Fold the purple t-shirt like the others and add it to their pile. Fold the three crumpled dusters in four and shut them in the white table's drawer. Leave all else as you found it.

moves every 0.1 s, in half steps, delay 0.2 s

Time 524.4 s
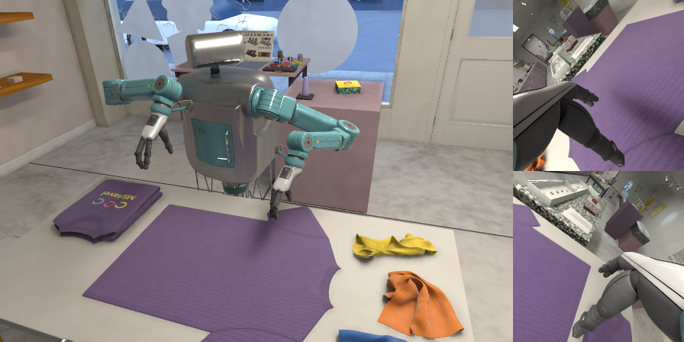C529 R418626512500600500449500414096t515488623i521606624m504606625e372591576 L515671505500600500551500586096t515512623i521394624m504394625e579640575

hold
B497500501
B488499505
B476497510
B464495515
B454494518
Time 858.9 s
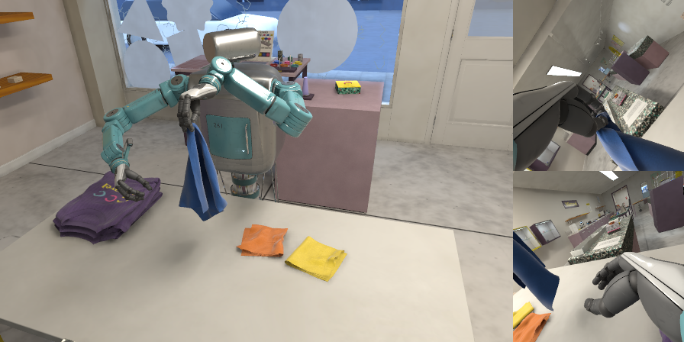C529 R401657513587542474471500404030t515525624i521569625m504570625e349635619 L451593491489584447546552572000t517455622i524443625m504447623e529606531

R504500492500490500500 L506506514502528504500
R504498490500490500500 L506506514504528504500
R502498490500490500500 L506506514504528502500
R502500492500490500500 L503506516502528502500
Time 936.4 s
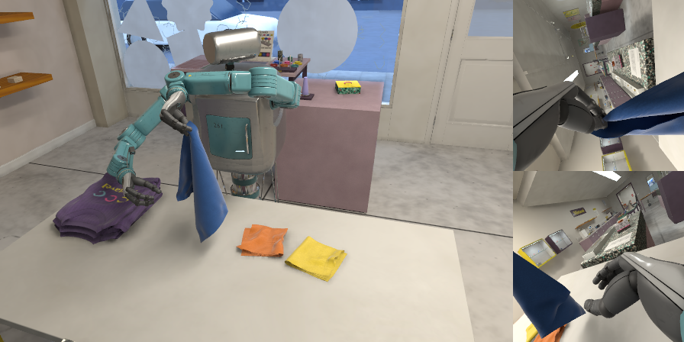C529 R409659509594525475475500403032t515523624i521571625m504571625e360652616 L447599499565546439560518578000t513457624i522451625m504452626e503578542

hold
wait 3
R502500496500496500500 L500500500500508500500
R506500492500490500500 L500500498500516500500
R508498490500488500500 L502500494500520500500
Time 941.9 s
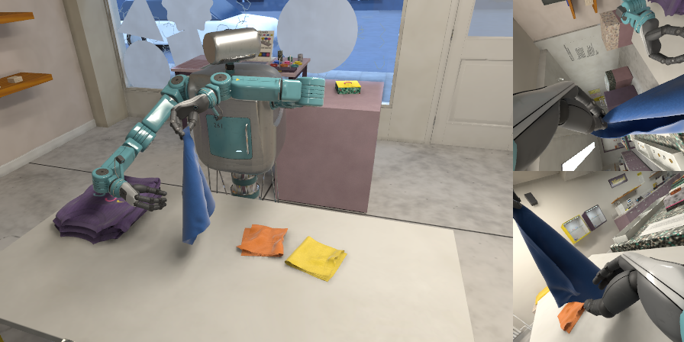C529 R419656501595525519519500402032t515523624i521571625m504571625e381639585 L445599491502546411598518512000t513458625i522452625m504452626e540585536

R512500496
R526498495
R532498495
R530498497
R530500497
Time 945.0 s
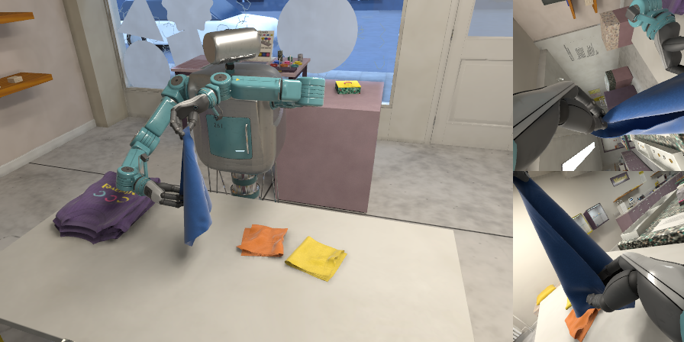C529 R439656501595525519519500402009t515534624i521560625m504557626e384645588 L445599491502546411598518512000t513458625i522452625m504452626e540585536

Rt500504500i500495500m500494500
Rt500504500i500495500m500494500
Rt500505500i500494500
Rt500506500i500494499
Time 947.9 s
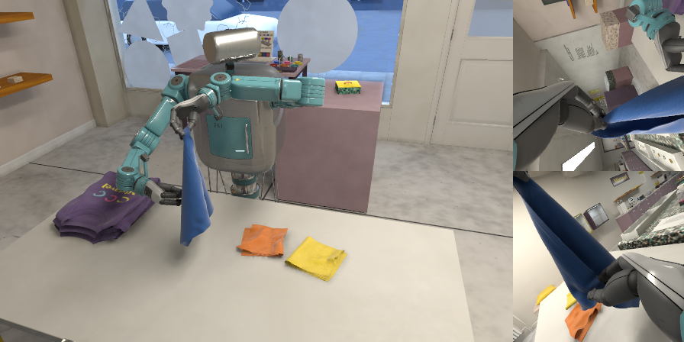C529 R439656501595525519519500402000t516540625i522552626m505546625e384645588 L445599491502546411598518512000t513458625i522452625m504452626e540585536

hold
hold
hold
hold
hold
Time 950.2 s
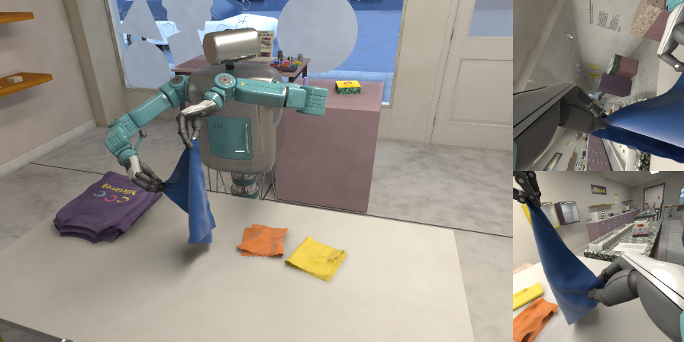C529 R417646502576564488490493401000t516540625i522552626m505545625e359631600 L451605485497576435576544548000t513457625i522452625m504452626e542592534

R474480501495512520500 L506516490517488519500
R474478499495512520500 L504516490517488519500
R476474499495514520500e488468504 L504514492515488519500
R476476501497514520500 L504514494515488519500
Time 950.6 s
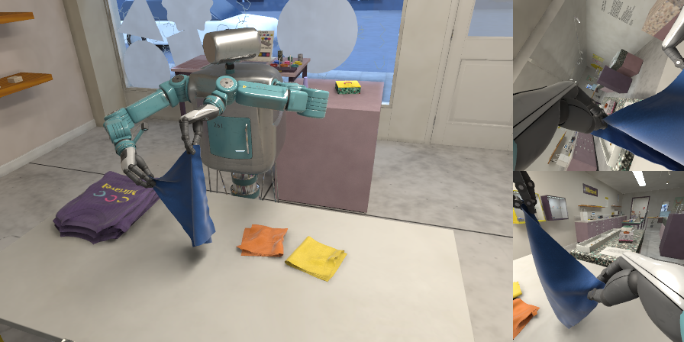C529 R411642502564574479482488402000t516540625i522552626m505545625e356626601 L451608483492583445565546561000t513457625i522452625m504452626e542594534

R476474499497514520500 L504516492517488519500
R478476497497514520500 L502518490517488519500
R478474497495514518500 L502520492517488519500
R478474497495512518500 L500518494515488519500
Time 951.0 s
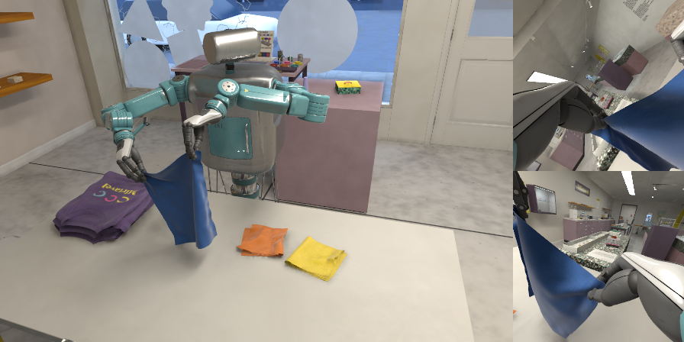C529 R405636501550582471474482405000t516540625i522552626m505545625e355620602 L452611482485588455553546572000t513457625i522452625m504452626e543598533

R478474497495512520500 L500520494515488519500
R482474497497514520500 L498520494517488519500
R484474497497514520500 L500520494517488519500
R484472495495514520500 L498520496517488519500
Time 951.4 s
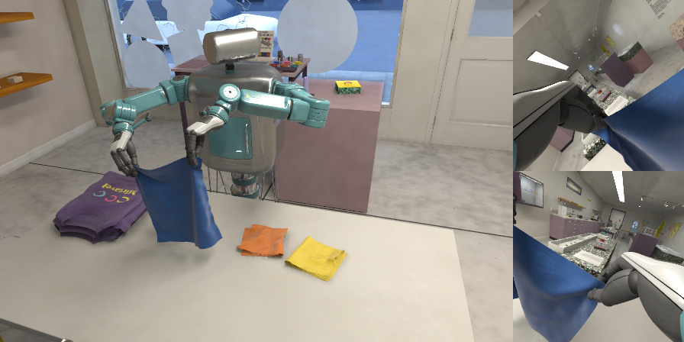C529 R400631501535587464468475409000t516540625i522552626m505545625e355616601 L451616481476590464540543581000t513457624i522452625m504452626e543602533

R482472495495514520500 L498522496517488519500
R484472495495512520500 L496522496515488519500
R486476496497512518500 L496522496515488517500
R490484496498508512500 L498514496510492510500
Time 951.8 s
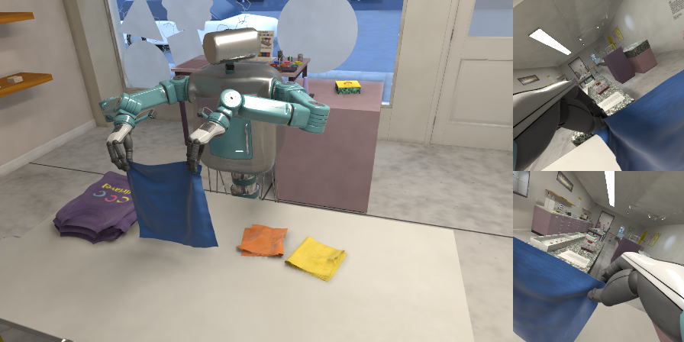C529 R395625500518589459463468413000t516540625i522552626m505545624e356612598 L451620480466590474527536589000t513457624i522452625m504452626e543606532

R496494498 L500506498e500496500
hold
hold
hold
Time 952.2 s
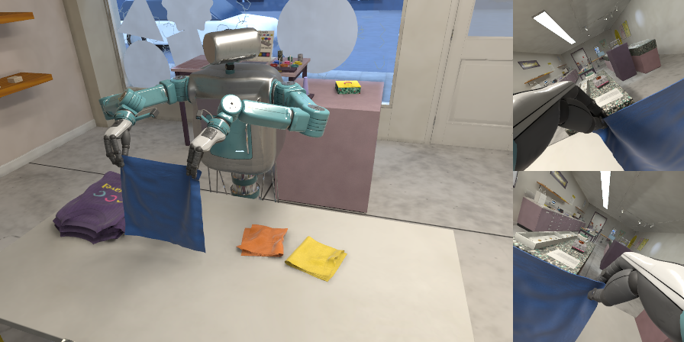C529 R393623499510590457461464415000t516540625i522552626m505545624e357611597 L450623480462590477520532592000t513457624i522452625m504452626e542606532

hold
hold
hold
hold
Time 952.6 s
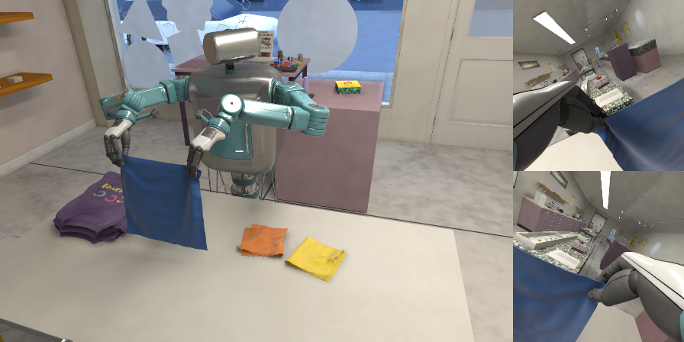C529 R393623499510590457462464415000t516540625i522552626m505545624e357611597 L450623480462590477520533592000t513457624i522452625m504452626e542606532

hold
hold
hold
hold
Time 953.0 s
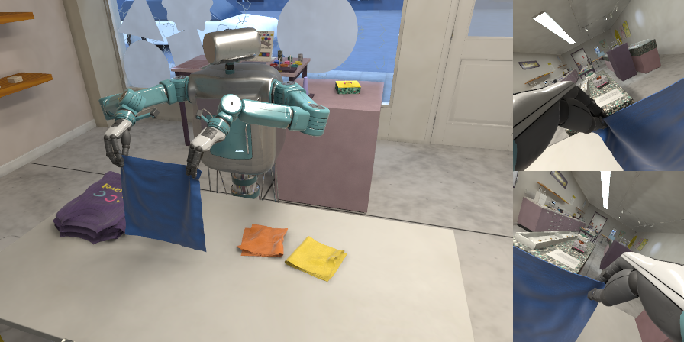C529 R393623499510590457462464415000t516540625i522552626m505545624e357611597 L450622480462590477520533592000t513457624i522452625m504452626e542606532

hold
hold
R496508486498502502500 L496504486498500502500
R491516472496502502500 L493510472496498504500
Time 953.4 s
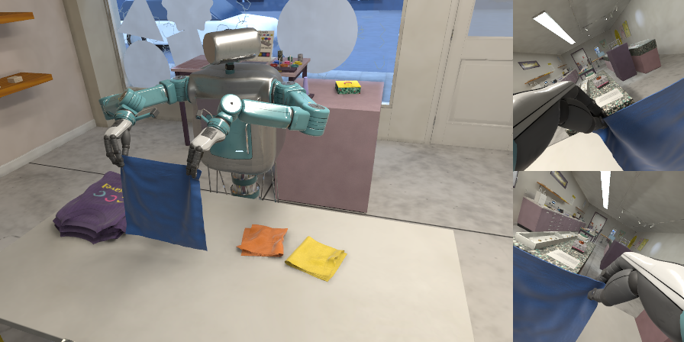C529 R393623499510590457462464415000t516540625i522552626m505545624e357611597 L450623480462590477520533592000t513457624i522452625m504452626e542606532

R489522466494502502500 L491512464496498506500
R489522468494502502500 L491510466496498506500
R491522472494500502500e508508492 L493512472496498506500
R493524476494500502500 L495518476496498504500
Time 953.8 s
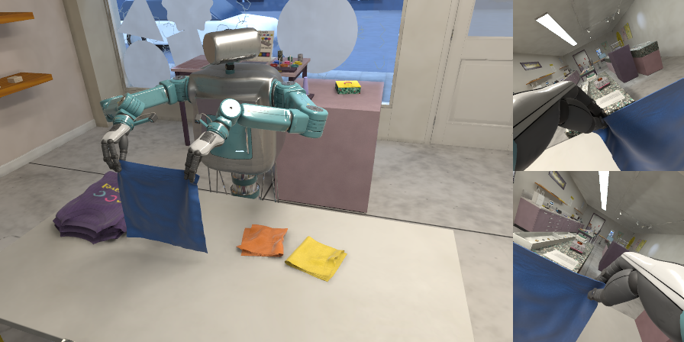C529 R392626493508589454461461417000t516540625i522552626m505545624e359614595 L449624474460588474519535592000t513457624i522452625m504452626e540609532

R496530486498500500500 L498528486
R500540500 L500536500502500500500
R504542510504500500500 L504540512504500500500
R505544520504500498500 L507544520504502500500
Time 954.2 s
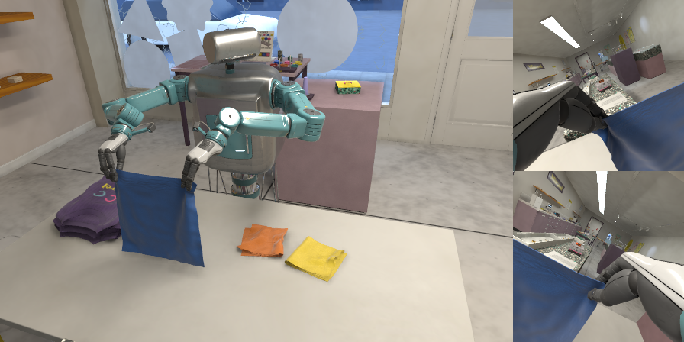C529 R390631489508588452461458418000t516540625i522552626m505545624e360615594 L448628470458586472517538591000t513457624i522452625m504452626e539611532

R509544528504500498500 L511546528504502500500
R511546536504498498500 L513548538506502498500e526516507
R515544541504498498500 L514546545e528514507
R514544545504500498500e483516523 L516546547504500498500
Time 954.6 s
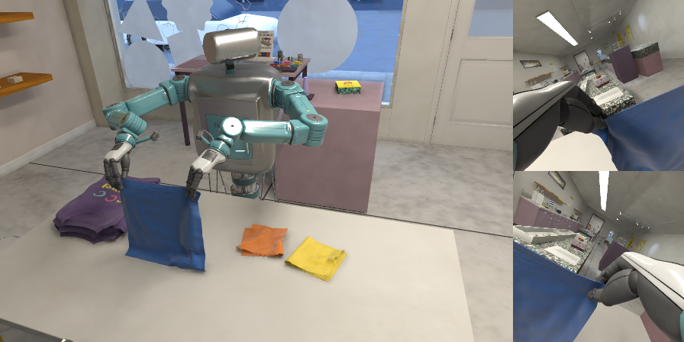C529 R392641494509589455461461416000t516540625i522552626m505545624e358621598 L449638475458587475519535592000t513457624i522452625m504452626e544617533

R516546547506500498500 L516546547506502498500
R514544547506498500500 L516546547
R514544545506498498500 L516546549504502500500
R514544545 L514546549506502498500
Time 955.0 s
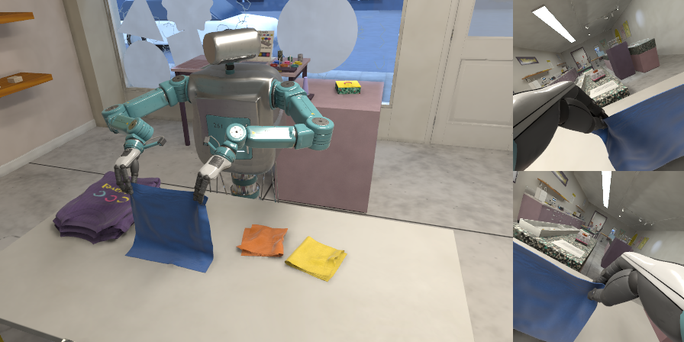C529 R395651504510590458461464415000t516540625i522552626m505545624e354625603 L453648485459589479520531593000t513457624i522452625m504452627e550621535

R514544547504498498500 L514544547506502498500
R516540547506498498500 L516542547506502498500
R514538545506498498500 L516540549506502498500e520512511
R514538545506500498500e493510520 L516540549506502498500
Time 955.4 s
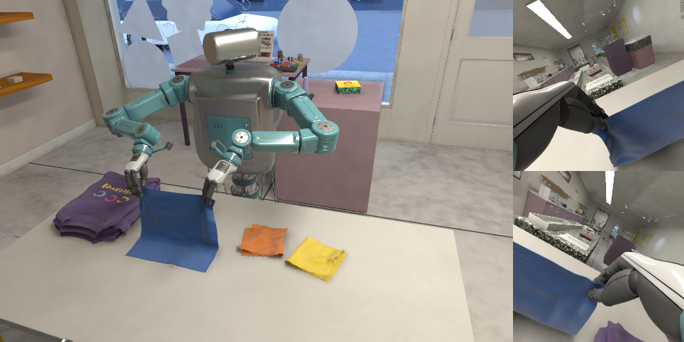C529 R399660514511591461462467413000t516540625i522552626m505545624e352630609 L456658496460590482521528593000t513457624i522452625m504452627e555626538

R514538547506500498500e493508520 L514538547506502498500
R516536547506498498500 L516538547506502498500
R516538547506498498500 L516540549506502498500
R514538545506498498500 L514540549506502498500
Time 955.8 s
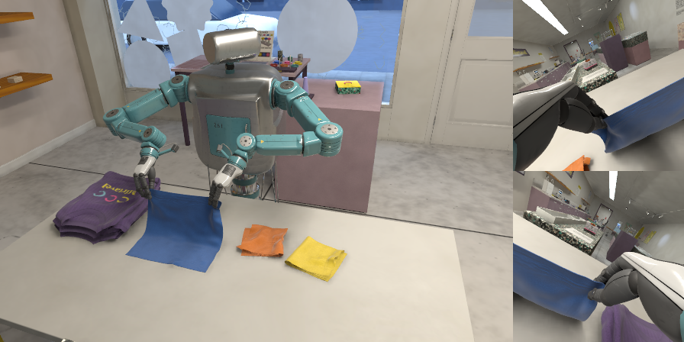C529 R402668524513593464462472412000t516541625i522552626m505545624e351633613 L460666506460591486523524594000t513457624i522452625m504452627e559629540

R514538545506498498500 L516540547506502498500
R514536547506498498500 L516538547506502498500
R514532547 L514534549
R516530547504500498500 L514532549504500498500e512514510
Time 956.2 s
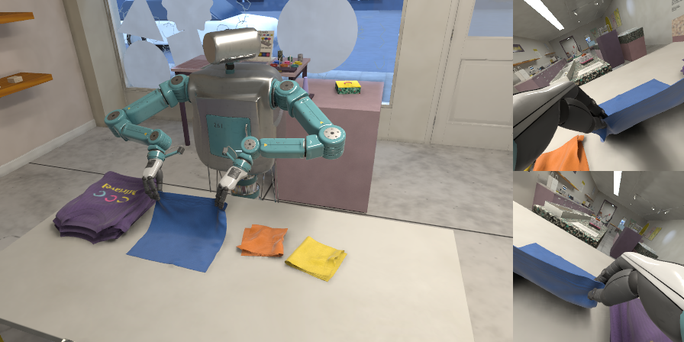C529 R405676532515594468463475410000t516541625i522552626m505545624e350636617 L463674515461592490525521595000t513456624i522452625m504451627e561633543

R516528547506500498500e497508516 L516530549506502498500e512510510
R514528547506498498500 L516530547506502498500e512512512
R514526547504498500500 L516530547504502498500
R516528547506498498500 L516528549504502498500
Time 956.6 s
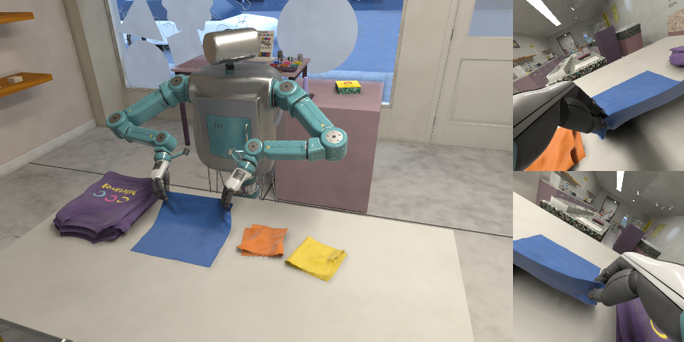C529 R409683544516595472463479409000t516541625i522552626m505545624e349639622 L467682527462592494526517595000t513456624i522451625m504451627e565637546

R514528547 L516528549504502498500
R515526543504500500500 L514528545504500498500
R509516528 L507518528
L502506510502500500500
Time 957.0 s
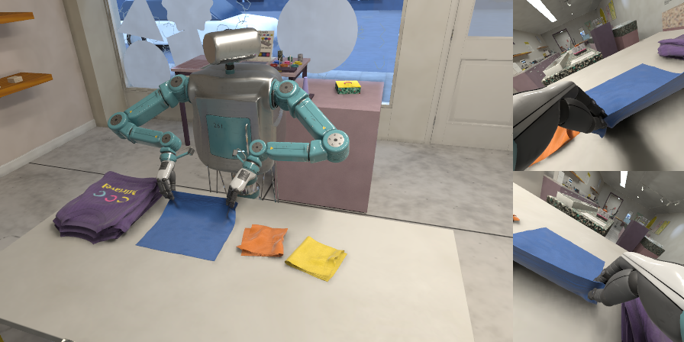C529 R412689554517595475464482408000t516541625i522552626m505545624e350643627 L470688537464593497527514595000t513456624i522451625m504451627e567641550

hold
hold
hold
R502500500
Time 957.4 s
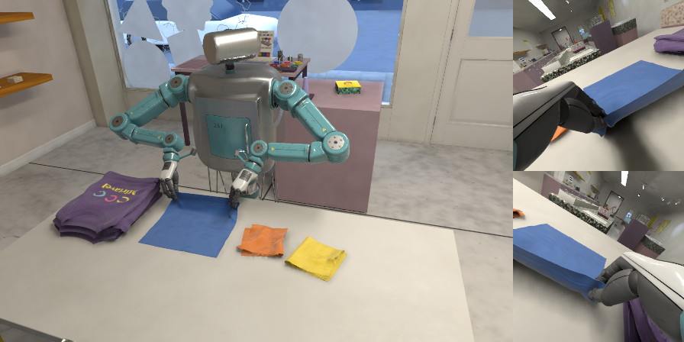C529 R413690556517595475464483408000t516541625i522552626m505545624e350643627 L471689540464593498527513595000t513456624i522451625m504451627e567641550

hold
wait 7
R496488492504498498500 L498486490504502498500
R495474482508498496500 L495472480506502498500
R495468478510498496500e493470478 L493466476508502498500e497466482
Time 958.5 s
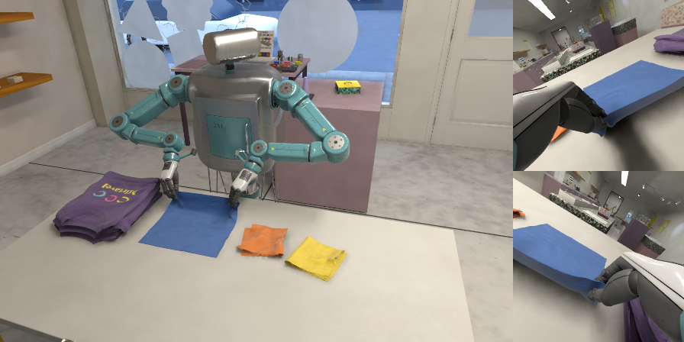C529 R413690556517595475464483408000t516541625i522552626m505545624e350643627 L471689540464593498527513595000t513456624i522451625m504451627e567641550

R495470480510498496500 L493466476510504496500
R493470478508498498500 L493468472510504496500
R493472476508498498500 L493470470508504496500
R491474468510498496500 L491472466508504496500
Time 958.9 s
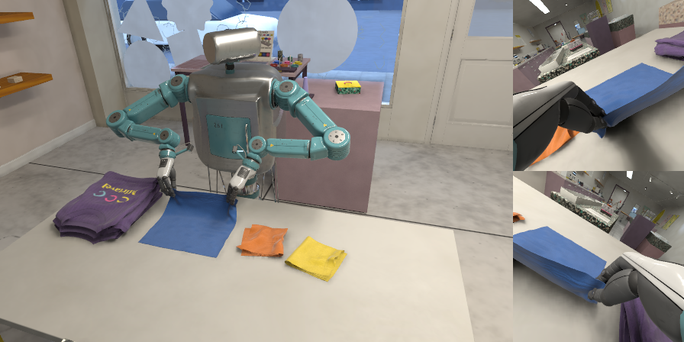C529 R412683552520596483465490407000t516541625i522552626m505545624e348637623 L470682535466594505530506595000t513456624i522451625m504451627e566634546

R487478462512498496500 L487474460510504496500
R485478457512496496500 L484476453512504496500
R484480455510496496500 L484478451512504496500
R484482455510498496500 L484482451510504498500
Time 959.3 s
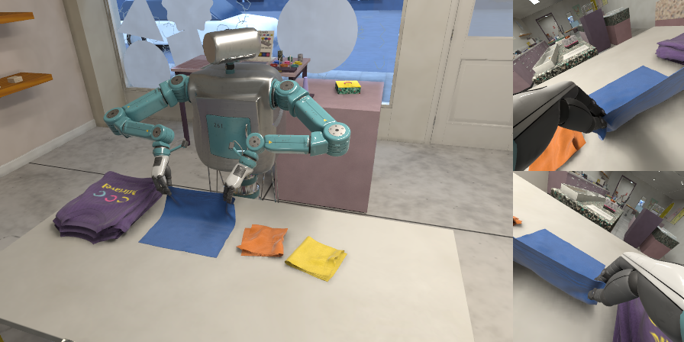C529 R410678545522597491467498406000t516541625i522552626m505545624e349633618 L467677527469594512533498594000t513456624i522451625m504451627e564628543

R486486455510498496500e507478470 L484486451510504498500e477478483
R486494453510498496500 L484494451510502496500
R484502451508498496500 L484502449508502496500
R484508451508498496500 L484510449508504498500
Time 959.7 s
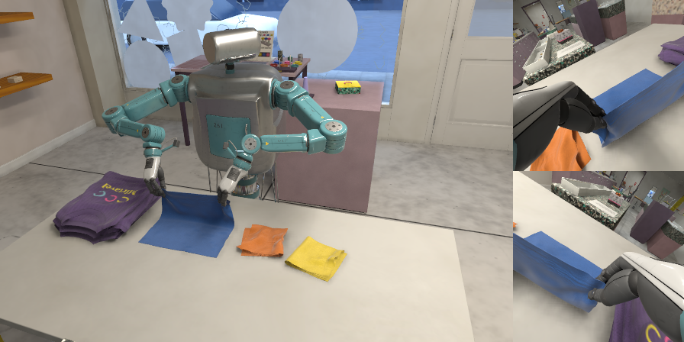C529 R407675537525597498469506405000t516541625i522552626m505545624e350629613 L464673518471594520536491593000t513456624i522451625m504451627e560625540

R484510453508496496500 L484512449508504498500
R484514455508498498500 L484514451508502498500
R486516455508498498500 L486518453508502496500t507466482
R487522460506498498500 L487524460506502496500
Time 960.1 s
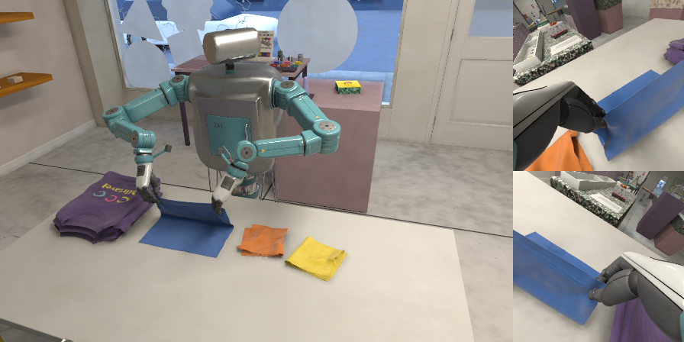C529 R403677526528596506472514405000t516541625i522552626m505545624e354629605 L460675506474592528538483591000t513456624i522451625m504451627e552625536

R489528466506498498500 L487530464504502498500
R489532470506500498500 L489534468504502498500
R489532472504500498500 L489534470504502498500
R491532474504498498500 L491534472504502498500
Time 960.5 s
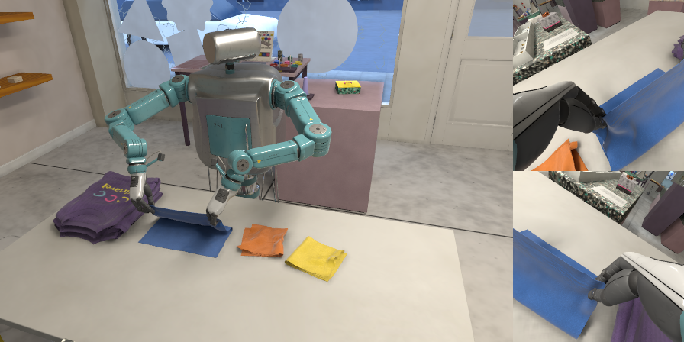C529 R401682518529595512473520406000t516541625i522552626m505545624e359630600 L457681498477591533539478589000t513456624i522451625m504451627e544627535

R493530474504498498500 L493534474506500498500
R493528478504500500500 L493530478
R493526484504500500500 L493526482502500500500
R494522486 L494524486502502500500
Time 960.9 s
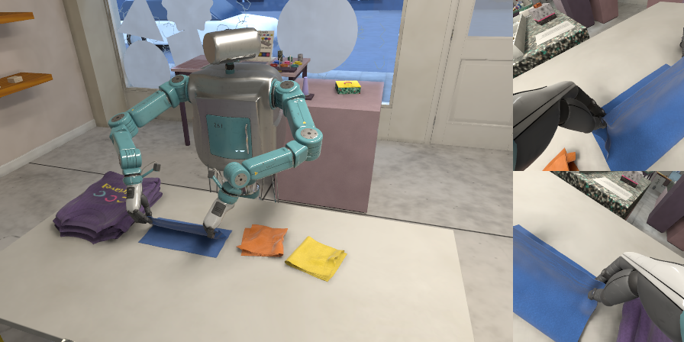C529 R399688512531594515474524406000t516541625i522552626m505545624e364632595 L455688492478590537540474588000t513456624i522451625m504451627e537630534

R496520486502500500500 L496522486502502498500
R496520488502500500500 L496522488502500498500
R496518488502500498500 L498520490502500498500
R496512492 L498512494
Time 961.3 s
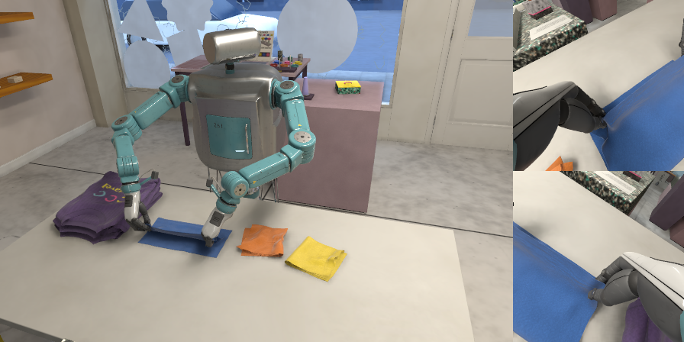C529 R398693509531593518475526407000t516541625i522552626m505545624e367634593 L454693489479590539541472587000t513456624i522451625m504451627e532632535

R498504498500500500500
hold
L500500500
hold
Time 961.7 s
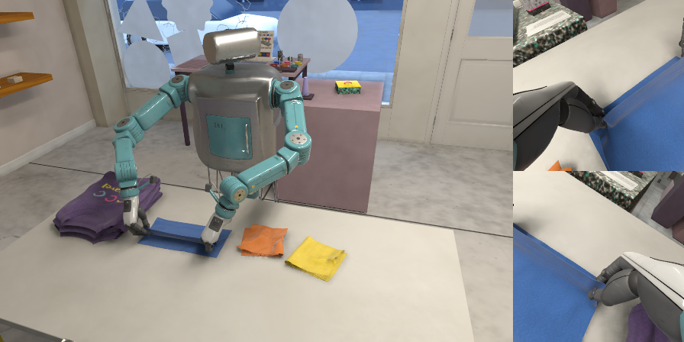C529 R397695508532593518475527407000t516541625i522552626m505545624e369635592 L454695488480590540541471587000t513456624i522451625m504451627e530633535

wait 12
R500500498t503534482 L500500498
R498500496t502527487i497481491m500495496 L498500496t505474488i497518491m501511493
R498498494t500509496i499496497m500506500 L498498496t504493496i499501499m501500497
R498498494t499501499i499500499m500507501 L500498494t503500500i499499500m500499498
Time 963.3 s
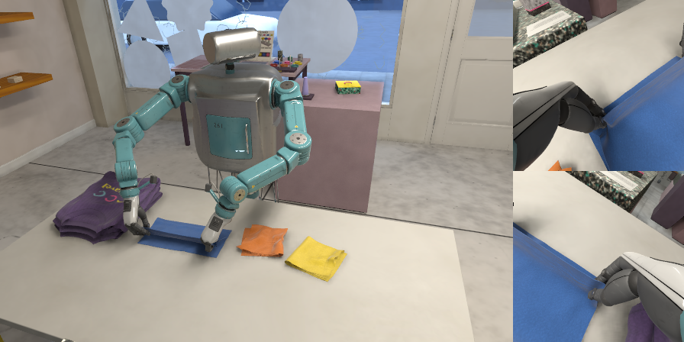C529 R397695508531593518475527407000t516541625i522552626m505545624e369635592 L454695488480590539541471587000t513456624i522451625m504451627e530633535

R498498496t499493500i498507499m500513501 L500498494t502508500i499490501m500493498
R498498496t499495501i499502500m500509502 L498500496t503506501i499497499m500497498
R498500496t499490500i499507499m500513501 L498500496t502511500i499493498m500492498
R498500496t499496500i500503500m500504500 L500498494t501504500i500498499m500497500
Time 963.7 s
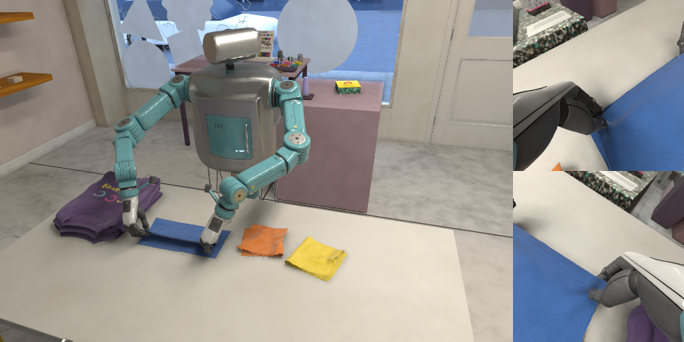C529 R397695507531593518475527407001t516539624i521556625m504554625e370634591 L454695487480590540540471587000t514459624i521445626m504446625e529633535

R498498494t500493500i500507500m500506500 L500498494t500507500i500494500m500494501
R498496494t500498500i500503500m500501500 L498498494t499503500
R496496492t500495500i500505500m500505500 L496498492t499507500i500493500m500493500
R494496490t500498500i500502500m500502500 L496496490t500502500i500497500m500497500
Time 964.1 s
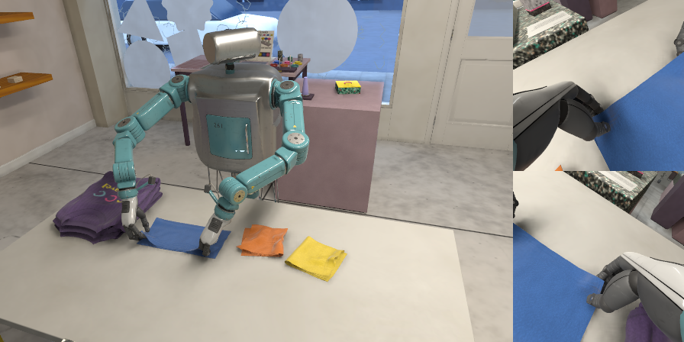C529 R396695506531593518475527407015t515532624i521562625m504562625e371634590 L454695486480590540541471587012t516467624i521440625m504440625e528633535

R494494488t500496500i500504500m500503500 L496494488t500504500i500496500m500496500
R494494486m500502500 L498494488
R494494486t500497500m500502500 L496494488t500503500i500497500m500497500
R494494486t500497500i500502500m500502500 L496494486t500503500
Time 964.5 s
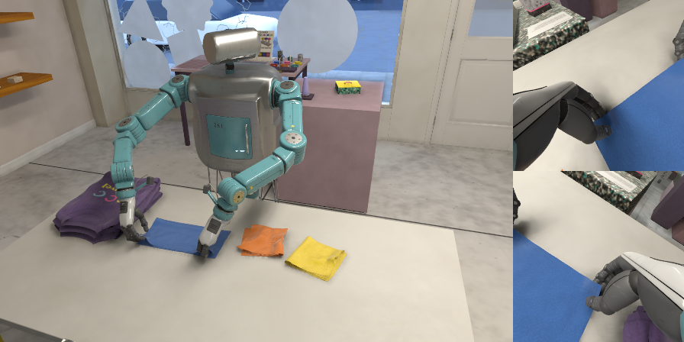C529 R395694504531593518475527407021t515529624i521565625m504565625e372633589 L453694484480589540540471587021t515471624i521435625m504435625e526632535

R494490486t500498500 L496490486i500498500m500498500
R494486488t500498500i500502500m500502500 L498486488t500502500i500498500m500498500
R494476490 L502476490
R494468492t500498500i500502500m500502500 L502468490t500502500i500498500m500498500e500478494
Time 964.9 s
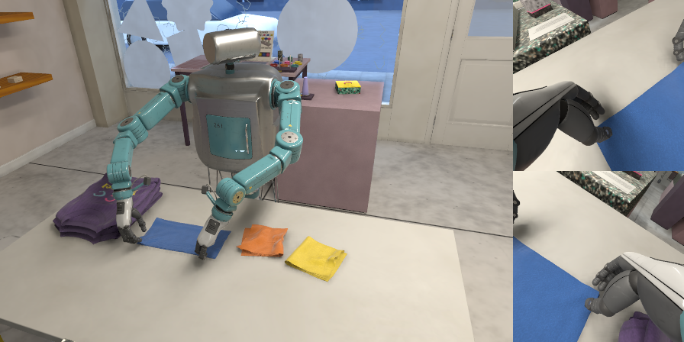C529 R394692500532593519475527407027t515526624i521568625m504568625e375632586 L452692481480589540541471587027t515474624i521432625m504432625e522631534

R496460494 L502460490e502474492
R496456494t500498500i500502500m500502500e494472494 L504456490t500503500i500498500m500498500e504476494
R494456494 L506456490e504478494
R494460494 L504458492
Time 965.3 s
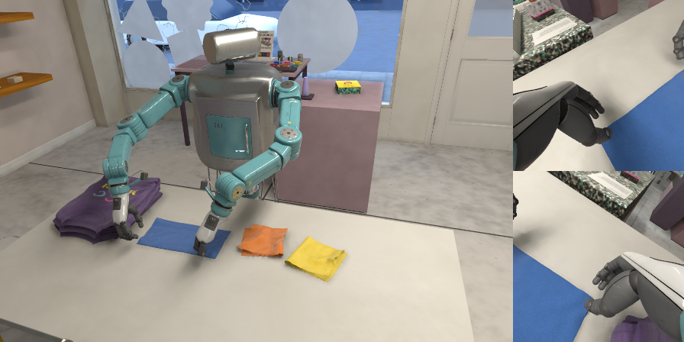C529 R393684499531593518475527407031t515524624i521570625m504570625e375627585 L453684478480590539541471587031t515476624i521430625m504430625e522626533

R496476496 L502474496
hold
R500498500
hold
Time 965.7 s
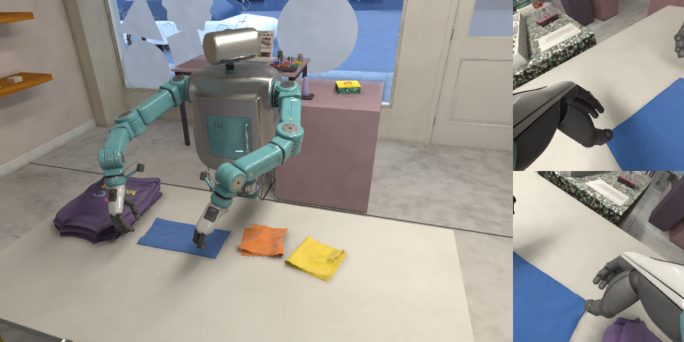C529 R392678498531593518475527407033t514523624i521571625m504571625e374624584 L453677477480590539540471587034t515478624i521429625m504429625e523623532

R500500502500498500500t501499500
R504502506498486502500
R508502510494474504500i500501500m500501500
R508502512492470504500
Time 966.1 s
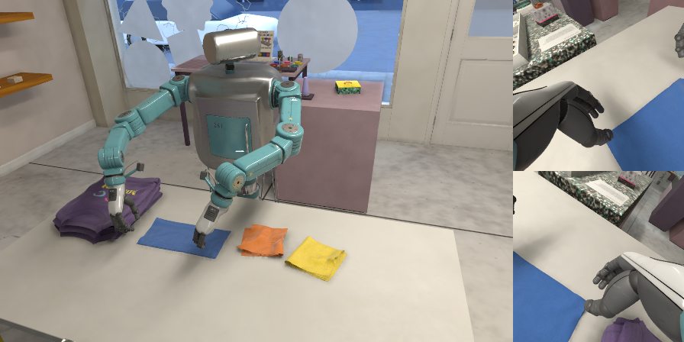C529 R392678498531593519477527406034t515523624i521571625m504571625e374624584 L453677477480590540540471587034t515478624i521429625m504429625e523623532

R508502512492470504500
R510502512494470504500
R510502512494468504500t500499500
R510502512492468504500
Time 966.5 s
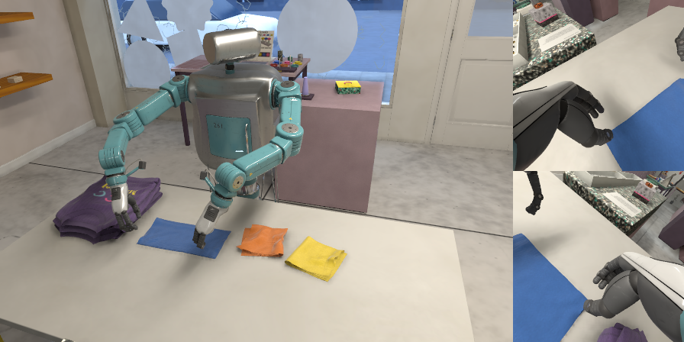C529 R393678500523595519497521402035t515522624i521572625m504572625e371626587 L453678477480590540541471587034t515478624i521429625m504429625e523623532

R508502514492470504500m500501500
R508502514494470504500
R510502512494470504500t500499500i500501500
R510502512492470504500
